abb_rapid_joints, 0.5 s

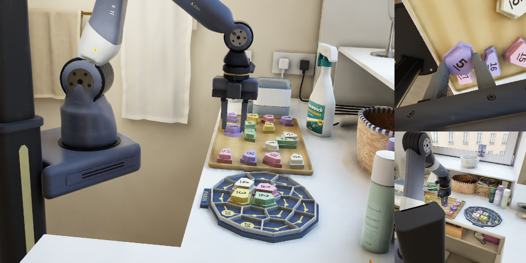R joints 53 24 102 0 54 -85, 290 -299 84, 1 0 -100, 53 -85 0, 36. Torso joints 480. Base. Camera -629 -1000 414, 71 64 -29, 68 -74 4
MoveAbsJ [52.6,24.2,102.0,0.4,53.5,-84.8], vmax, fine, tool0;
g_MoveTo 36.2;
Set_torso [479.9];
Set_base [0.0,0.0,0.0];

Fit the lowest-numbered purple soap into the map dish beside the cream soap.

MoveAbsJ [68.0,30.6,91.4,-0.3,57.9,-87.1], vmax, fine, tool0;
g_MoveTo 31.5;
